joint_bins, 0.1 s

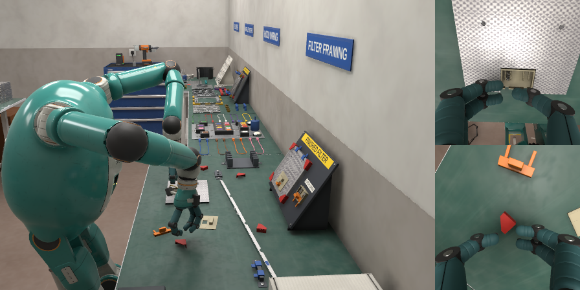R joints 87 71 -93 117 -95 73 -166, 377 -264 41, -8 -11 -99, 62 78 -14, 24, tips 0 -21 129, 12 20 130, -12 20 130. L joints 105 56 -112 128 -99 56 3, 327 146 41, -1 0 -100, -1 -100 0, 12, tips 0 15 130, 12 -14 131, -12 -14 131. Torso joints 473. Base. Camera 410 -1377 676, 6 95 -30, 100 -6 0

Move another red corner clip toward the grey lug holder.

125 126 127 128 124 125 130 49 128 128 128 128 128 128 128 128 128 128 128 128 128 128 128 128 25 128 128 128 128 128 128 128 128 128 128 128 128 128
